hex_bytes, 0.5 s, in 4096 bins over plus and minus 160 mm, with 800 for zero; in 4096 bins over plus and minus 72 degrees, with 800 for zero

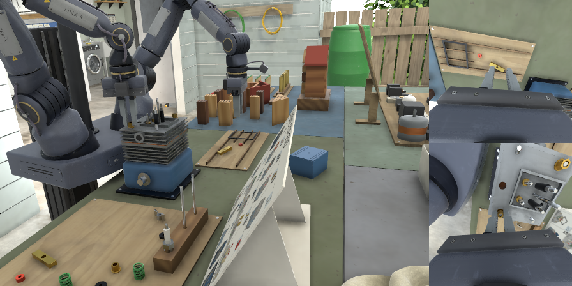R -246 258 927, 0 100 0, 100 0 0, 13. L 65 308 1151, 0 100 0, -26 0 -96, 26. Base. Camera 462, -2 34 94, 100 5 0

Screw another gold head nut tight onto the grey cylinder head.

7FF7FD8048037FAD28FFF800800800800800800C37800800800
